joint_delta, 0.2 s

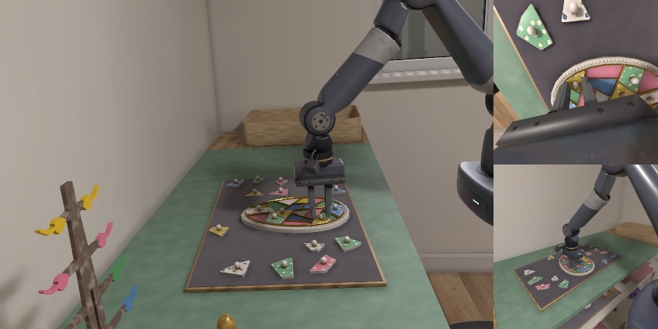R joints -9 49 86 0 45 -85, 524 77 50, 0 0 -100, 100 8 0, 24. Torso joints 478. Base. Camera 582 1128 484, 10 -95 -28, -99 -8 -8

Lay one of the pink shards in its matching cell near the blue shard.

R468493487505518488500
